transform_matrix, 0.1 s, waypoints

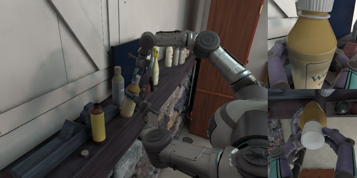R 462 -178 221, 26 0 -96, 5 -100 1, 28, tips 0 -20 95, 8 19 97, -8 20 97. L 479 -179 146, 79 -60 15, -58 -80 -16, 55, tips 0 32 96, 8 -35 97, -8 -35 97. Camera 120 489 509, 43 -80 -42, -88 -47 1
right matrix: 0.963 0.054 0.264 0.462 0.055 -0.998 0.003 -0.178 0.264 0.012 -0.965 0.221; gripper: 0.028; thumb: 0.000 -0.020 0.095; index: 0.008 0.019 0.097; middle: -0.008 0.020 0.097
left matrix: -0.216 -0.577 0.788 0.479 -0.033 -0.802 -0.596 -0.179 0.976 -0.155 0.154 0.146; gripper: 0.055; thumb: 0.000 0.032 0.096; index: 0.008 -0.035 0.097; middle: -0.008 -0.035 0.097

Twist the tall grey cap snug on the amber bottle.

right matrix: 0.965 0.056 0.258 0.462 0.056 -0.998 0.008 -0.178 0.258 0.006 -0.966 0.219; gripper: 0.042; thumb: 0.000 -0.028 0.096; index: 0.008 0.027 0.096; middle: -0.008 0.025 0.096
left matrix: -0.215 -0.570 0.793 0.479 -0.029 -0.808 -0.588 -0.179 0.976 -0.149 0.157 0.146; gripper: 0.041; thumb: 0.000 -0.001 0.087; index: 0.008 -0.008 0.094; middle: -0.008 -0.008 0.094
